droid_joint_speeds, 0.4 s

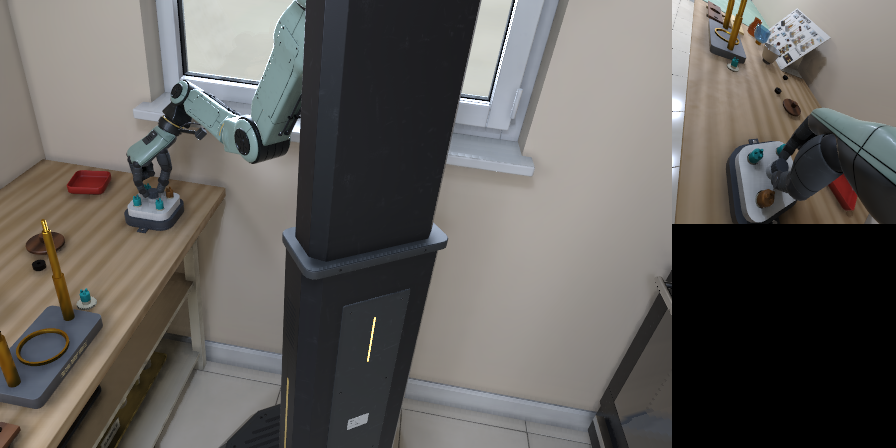R joints -14 23 69 37 -88 -86, 561 252 84, 1 0 -100, -17 98 0, 9, tips 19 37 148, 21 75 150, 9 54 76, -14 52 68. Torso joints 786. Base. Camera -738 393 841, 73 -39 -56, -43 -90 8

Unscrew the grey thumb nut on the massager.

[-0.11, 0.55, -0.93, -0.19, -0.42, -1.24, 1.00, 0.000, 0.000, 0.000, 0.000, 0.000, 0.000, 0.000, 0.000, 0.000, 0.000, 0.000, 0.000, 0.000, 0.000, 0.000, 0.000]
